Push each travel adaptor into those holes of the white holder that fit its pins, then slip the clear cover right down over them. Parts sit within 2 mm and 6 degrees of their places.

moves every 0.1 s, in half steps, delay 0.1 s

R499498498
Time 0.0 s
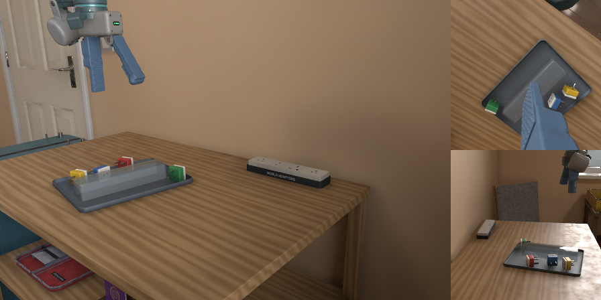C516 R430521459499600499410500543090e389400394

R499496498
R499494498
R497492499
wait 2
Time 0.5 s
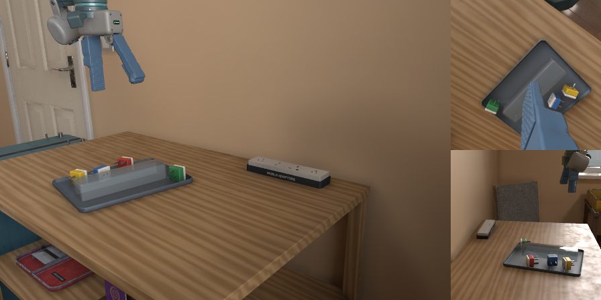C516 R430521459499600499410500543090e389400393

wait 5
R498496496
hold
R498496496
hold
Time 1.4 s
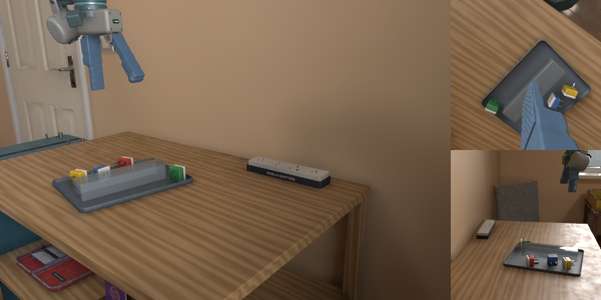C516 R430520459499600499410500543090e389400393

hold
B501500500
B509502500
B524505500
B539509500
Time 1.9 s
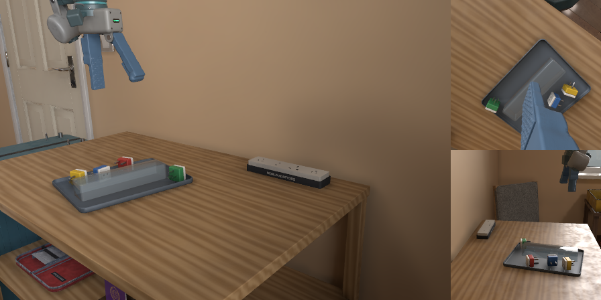C516 R430520461499600500410500543090e389400394

B550511500
B555512499
B555512499
B550511500
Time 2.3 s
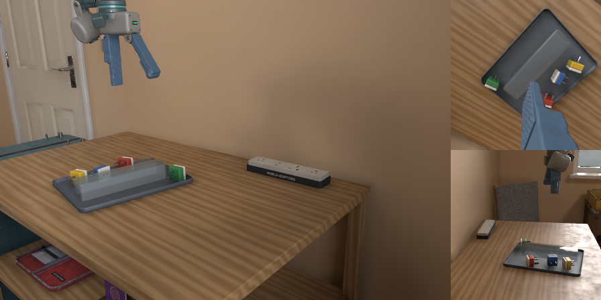C516 R435521483499600499410500543090e394400414

B540509500
B525506500
hold
hold
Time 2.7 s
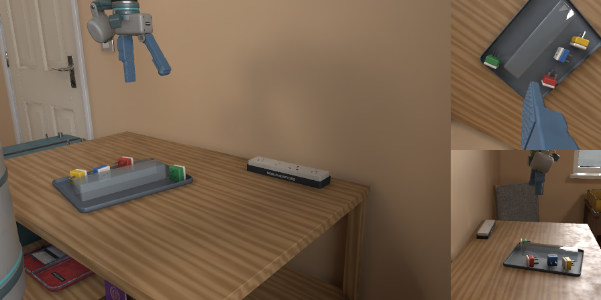C516 R438521497499600499410500543090e397400430

hold
R501500502
hold
hold
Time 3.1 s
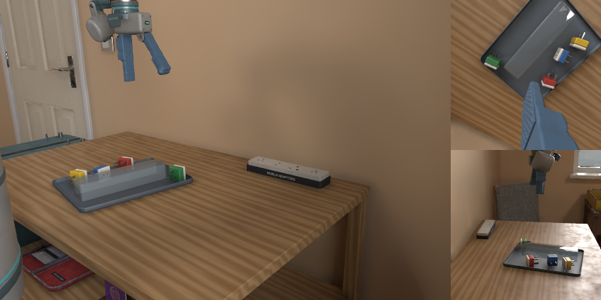C516 R438520496499600499410500543090e397400430

hold
hold
R499502498
R499514498e503518505
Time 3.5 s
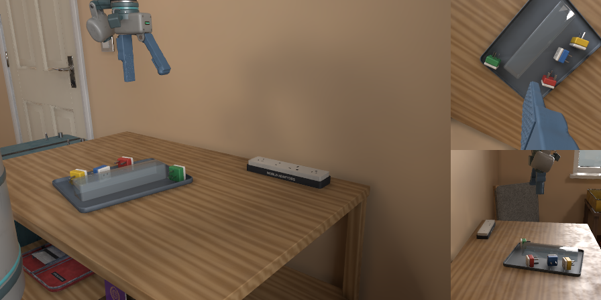C516 R438520496499600499410500543090e397400430

R499528498e502534504
R497540499e502546504
R497548499e503548507
R499548498e503548507
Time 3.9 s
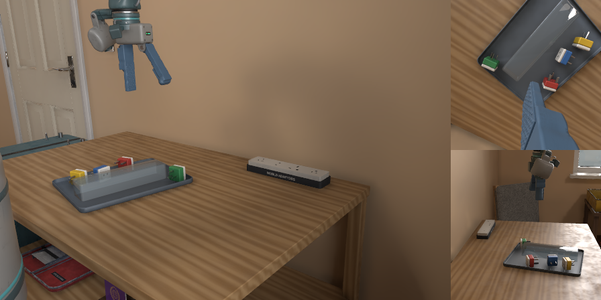C516 R438527496499600499410500543090e397406430

R499546498e503548505
R499542498e502546504
R499540498e502546504
R499538498e502546504
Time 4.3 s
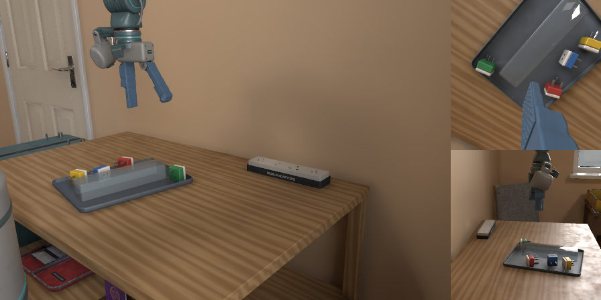C516 R438538496499600499410500543090e398415431

R499542498e502546504
R497540499e502544504
R497538499e502544504
R499538498e501544502
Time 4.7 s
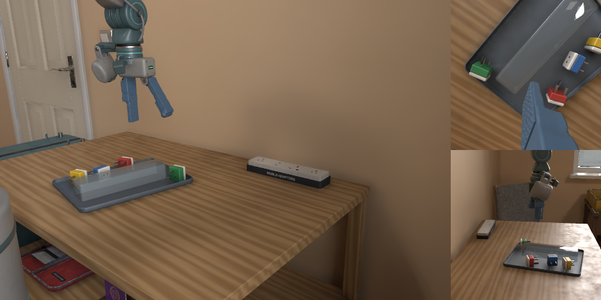C516 R438546496499600499410500543090e398424431

R499540498e502546504
R499534498e500544500
R499522498e499536498
hold
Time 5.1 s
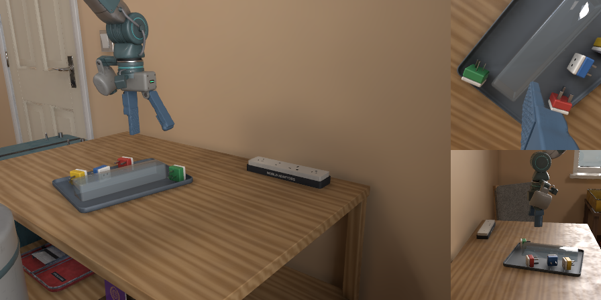C516 R438555496499600499410500543090e398433431

R499500498
hold
hold
hold
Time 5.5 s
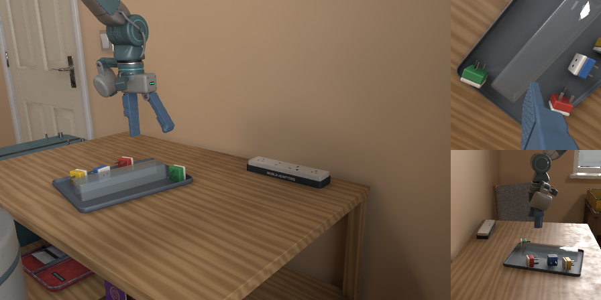C516 R438555496499600499410500543090e397435430

R495502522492500506460
R490506549484502512460
R481516582471504518460
R470520594463504520461
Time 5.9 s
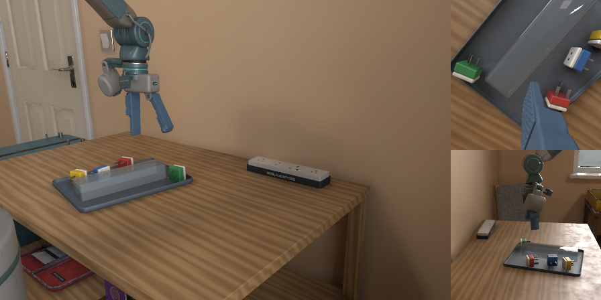C516 R437556503494599491410498544076e400439436

R457524593458502523500
R447524581457502522500
R439526565456500520500
R437528548459498517500
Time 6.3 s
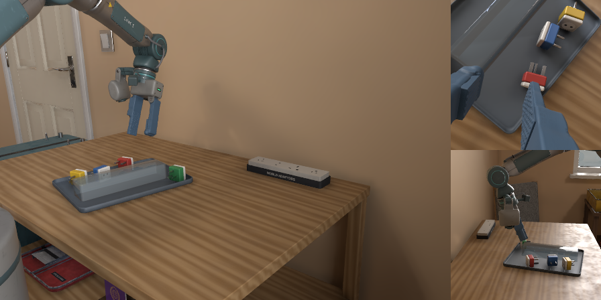C516 R428561522478590463412498547047e405463462

R455532526472498512500
R479532508487500505500
R495518498
R498506496
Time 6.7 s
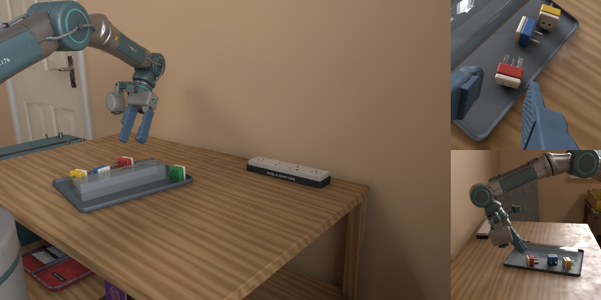C516 R421568527474581447411501546047e405486476

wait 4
R501498497
hold
hold
hold
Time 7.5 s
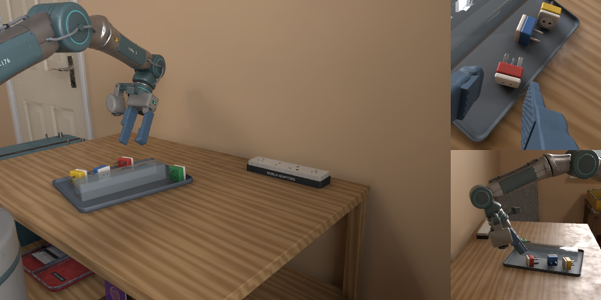C516 R421569527473581448411501546047e405487476

R498512487501498502500
R495530478501496502500
R494542474
R490544476
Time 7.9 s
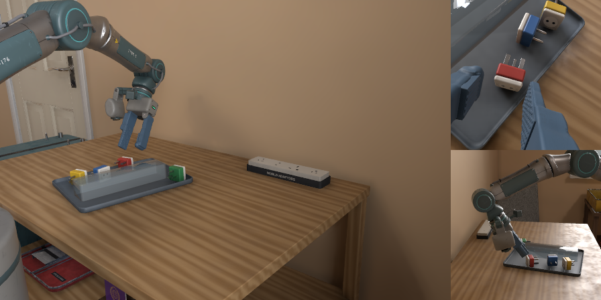C516 R420573524473581447410500545047e405486476

R491536478
R493524481
R498512487
R500506491
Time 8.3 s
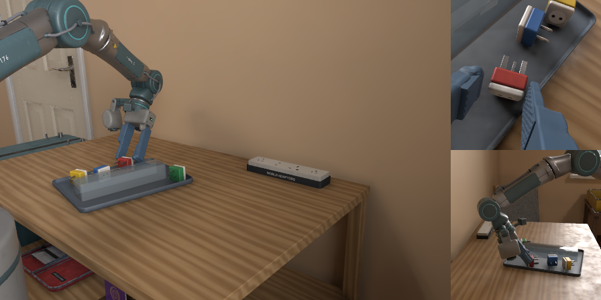C516 R419580521473581447410500544047e405485475

hold
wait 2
R501498497500500500460
R501498497500500500460
R499498498500500500460
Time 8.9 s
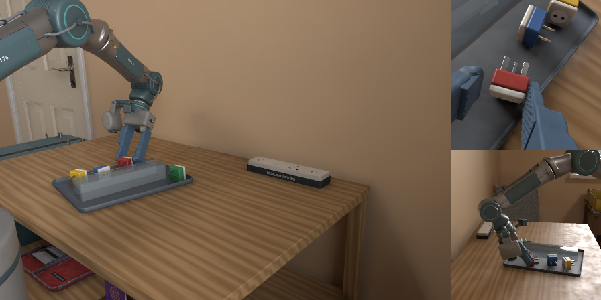C516 R419581520474581447410500545047e405484475

R499498498500500500460
R499498498500500500490
R499498498500500500490
R499498498500500500490
hold
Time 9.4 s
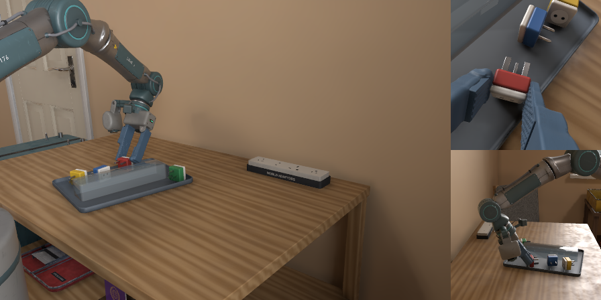C516 R419581520473581447410500545037e405485475

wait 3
R500472496
R505446496503500496500
R533426490510504484500
R566428485517506472500
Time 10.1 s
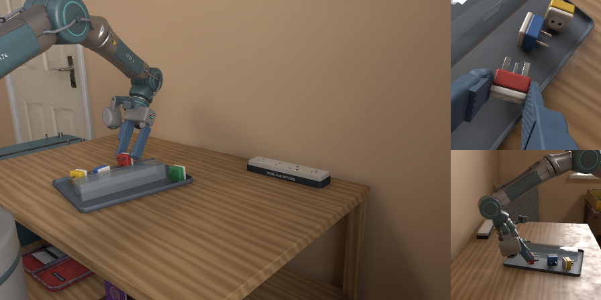C516 R419576520474581448410500545037e404481474

R597442480527508460500
R612462476531508452500
R620474476533508449500
R621478477534506452500
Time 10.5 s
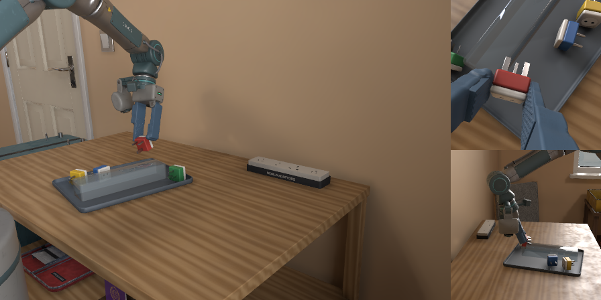C516 R437565516494593463415515551037e405463462

R622480477536504455500
R622480477536502459500
R620482478536500464500
R620484479538500466500
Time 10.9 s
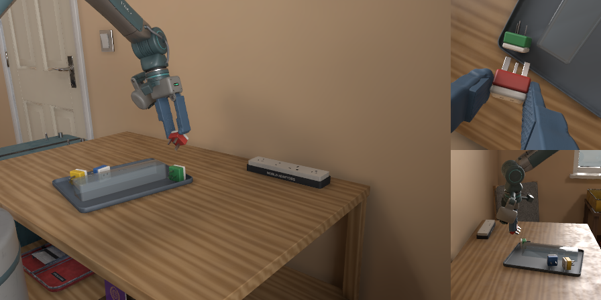C516 R460561512520596483423526558037e406450449

R619486478537498469500
R619488477537498472500
R620492476539498476500
R620492477540496478500
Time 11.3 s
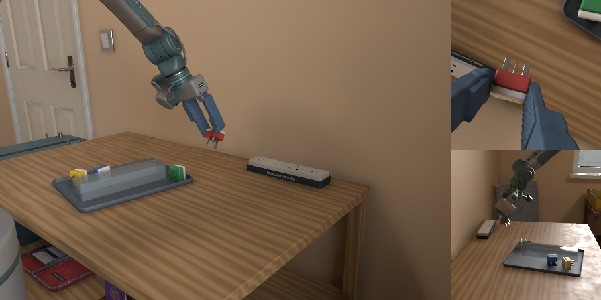C516 R488558507544589511430526566037e411445439

R617494477540494482500
R616496476540494485500
R616500476539492488500
R615504477540490489500
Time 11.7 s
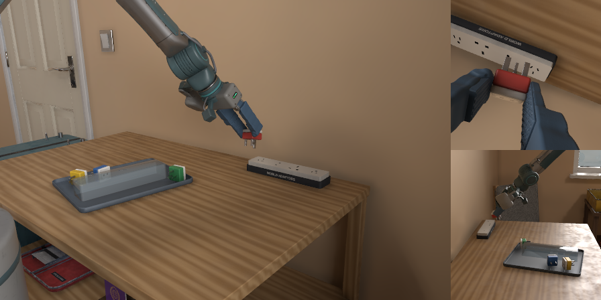C516 R513558502553576536430516570037e422447431

R608512479539488491500
R593524480534488493500
R557532488521492495500
R520532497
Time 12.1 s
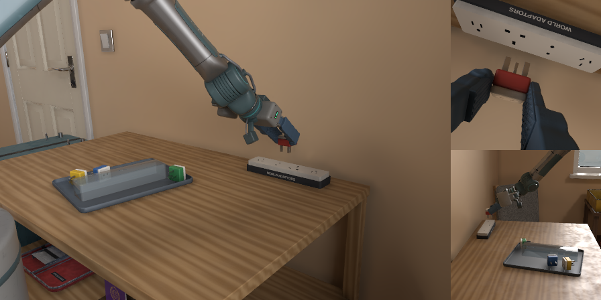C516 R534561498553561559425502566037e438457425

R498518501502500499500
hold
R499500498
hold
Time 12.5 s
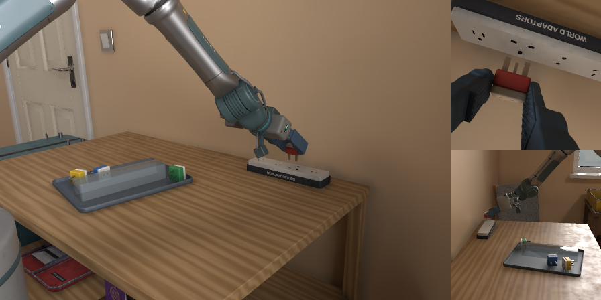C516 R537566498553558562424500565037e442461425

hold
R498500501
R500504503
R501508504498502501500
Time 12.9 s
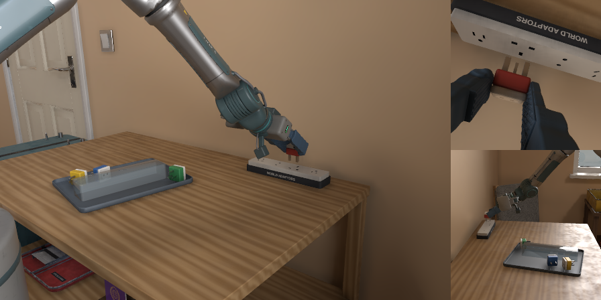C516 R537566497553559561424500565037e442462426

R500508503
R497508500500500500500
R497508497
R497508497
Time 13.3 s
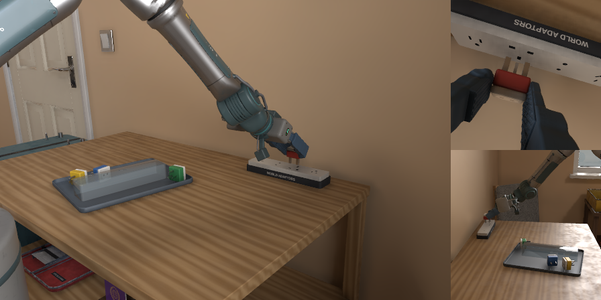C516 R538569498553559561425500566037e443463427

R497508500
R497508500
R497508500
R497508500
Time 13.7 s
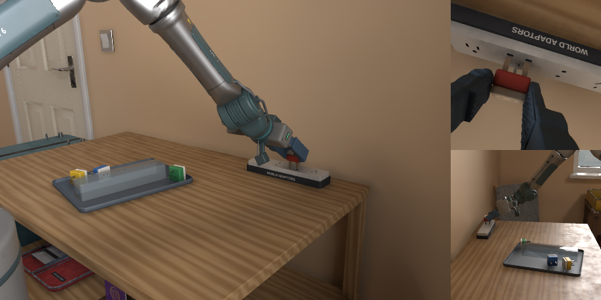C516 R538571498553559561425500566037e444465427

R497510500
R499510498
R499508498
R499508498
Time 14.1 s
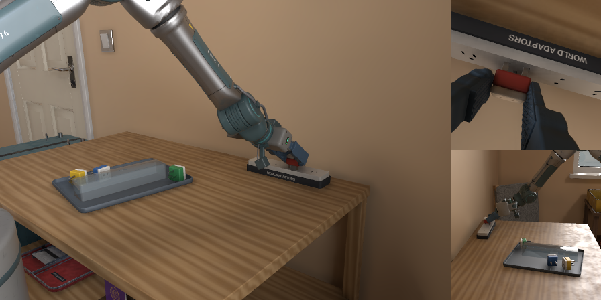C516 R538574498553559561425500566037e445466428

R496508498
R496508498
R497508500
R497506500
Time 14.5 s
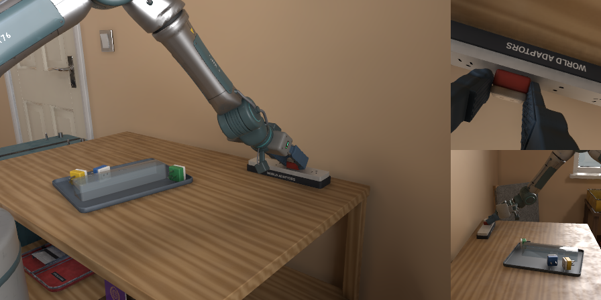C516 R538576498553559561425500566037e446468428

hold
hold
R499502498
R500500497500500500510
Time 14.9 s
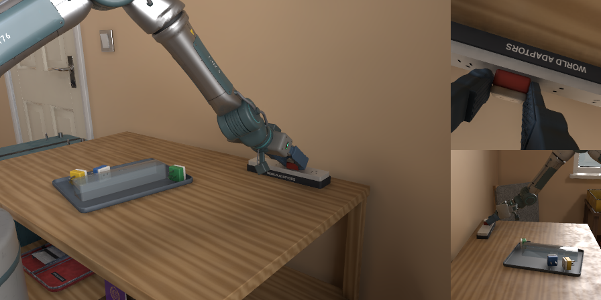C516 R538576498553559561424500566037e446468428

R500500497500500500508
hold
hold
R499496498
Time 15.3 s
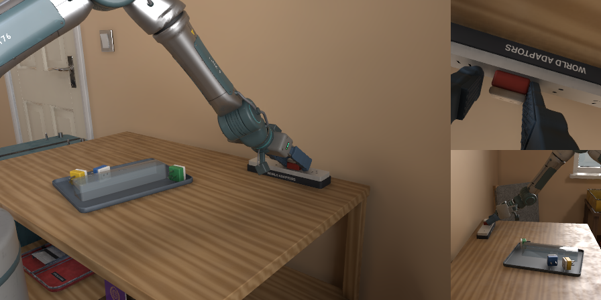C516 R538577498553559561424500566045e446468428

R492486497
R485474492
R478458484
R471450478500498500500
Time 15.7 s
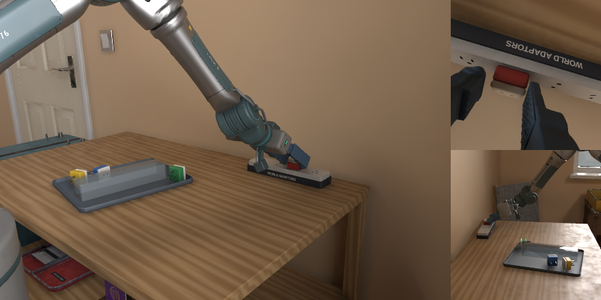C516 R537575497553559561424500566045e445466427

R438448477497484500503
R404454479493468498503
R380470487490456500500
R370488495488450500500
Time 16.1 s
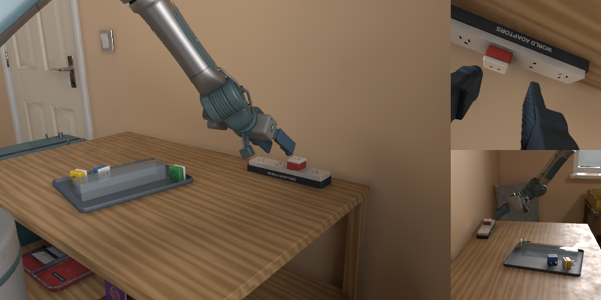C516 R522564493544560566416502554048e438455422

R367500500488446499500
R364500499489444499500
R364498498488442500500
R364498497488442501500
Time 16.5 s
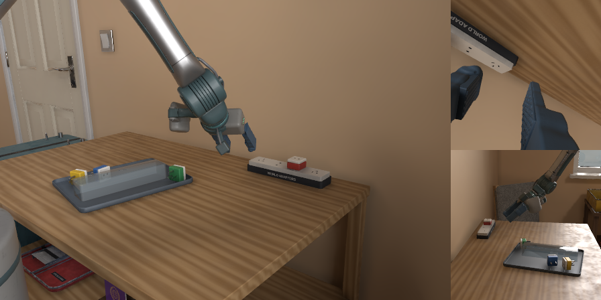C516 R499564493522565573403506524048e431447418

R364500496488444499500
R365500495488444500500
R363498494488444499500
R364498494487444500500
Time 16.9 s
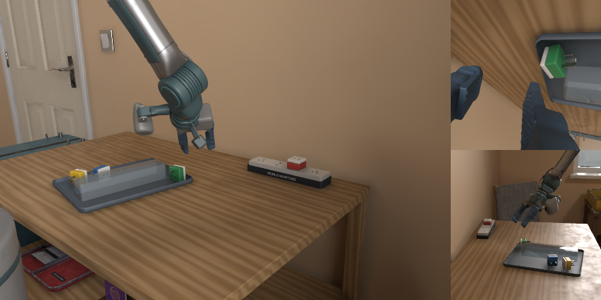C516 R468563492491572569403508479048e424442418

R365498493489444499500
R367500491488444500500
R367498492488444499500
R368498491487444500500
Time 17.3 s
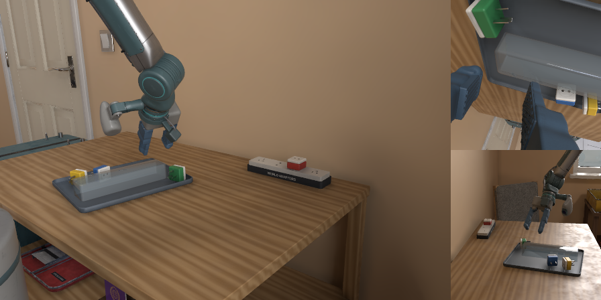C516 R441563490467577555418505443048e416438420

R372500490487444499500
R384504492489450499500
R424516494493468501500
R466526497498486501500
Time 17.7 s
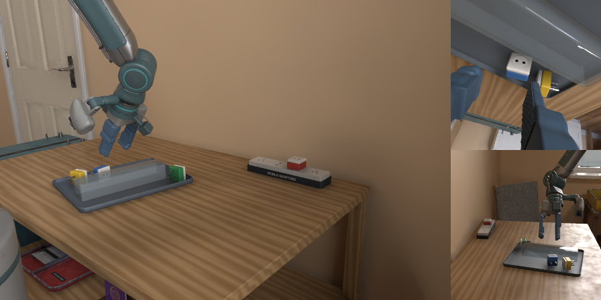C516 R417564489452581534443501418048e408436425

R492520498
R497508499500498500500
hold
hold
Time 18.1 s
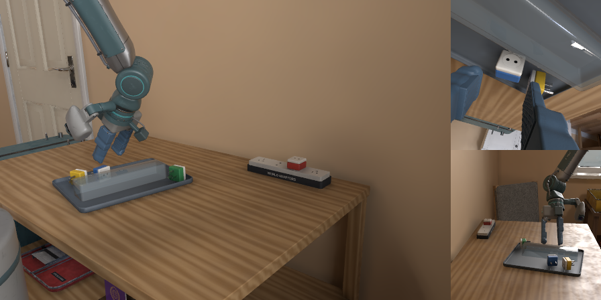C516 R415568489451581531446500416048e409438428

hold
hold
hold
R498498501
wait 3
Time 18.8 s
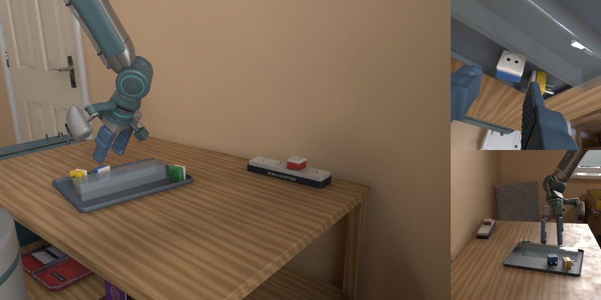C516 R415568489451581531446500416048e409438428

R495516503
R491536508501502502500
R485548514
R482546513
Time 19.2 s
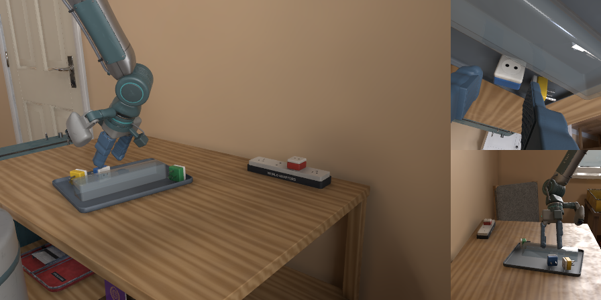C516 R414572490450581532446500416048e410440431

R481536512
R484524508
R490512506
R496506505
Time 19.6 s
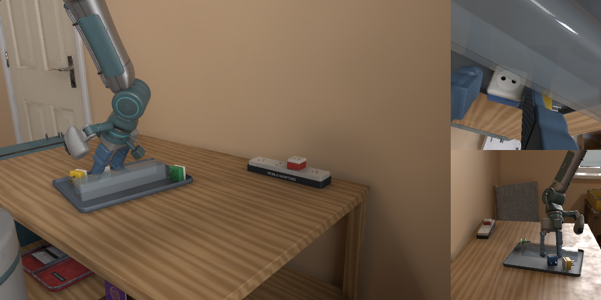C516 R411580493450580532446500416048e413444436

hold
R498498501
R497498499500500500460
R497498499500500500460
R499498498500500500460
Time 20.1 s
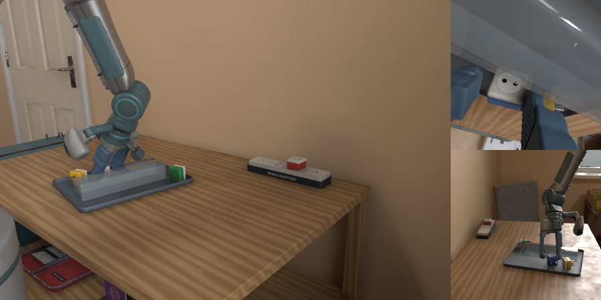C516 R410581494450581532446500416048e413445438

R499496498500500500462
hold
hold
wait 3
R499472498
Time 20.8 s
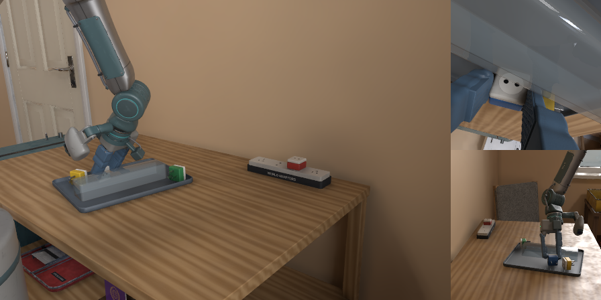C516 R410581494450581532446500416037e413445437

R504444500502500496500
R537428505512506478500
R573430512523510458500
R602444516525512441500
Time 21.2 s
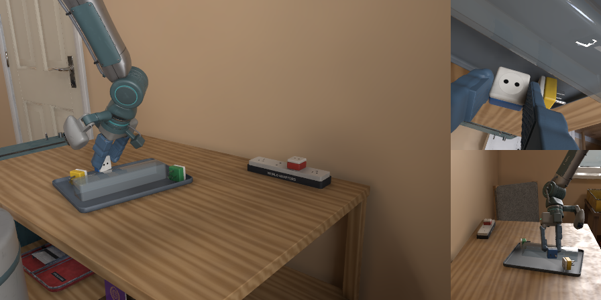C516 R413572494455582535445506417037e408439431

R616462518521512432500
R627474518511510427500
R632476516503508424500
R634480512491508426500
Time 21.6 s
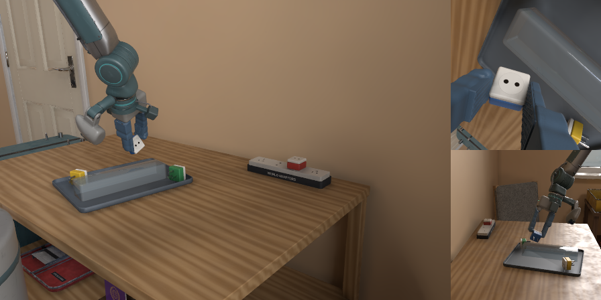C516 R437563498497587550450542424037e400432421

R630482508482510430500
R606484511479508444500
R579490507480508460500
R563492500478508469500
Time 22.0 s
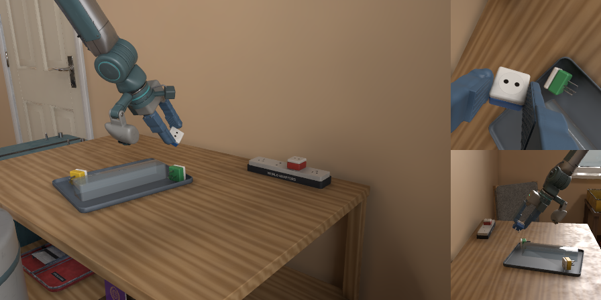C516 R462560500540582541470554421037e399433425

R559492500480508471500
R579494503472510467500
R609496504459518461500
R627498503448526463500
